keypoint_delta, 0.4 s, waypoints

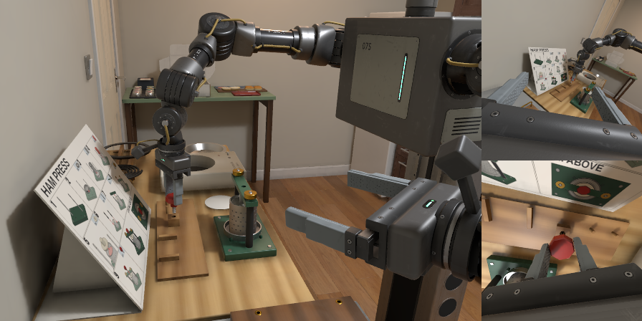R -168 435 915, 0 100 0, -57 0 82, 41. L 104 186 394, -70 7 71, 71 -9 70, 110. Camera 1364, 1 34 94, 100 -2 0

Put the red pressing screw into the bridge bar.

R544444486512501528487500474 L500500500
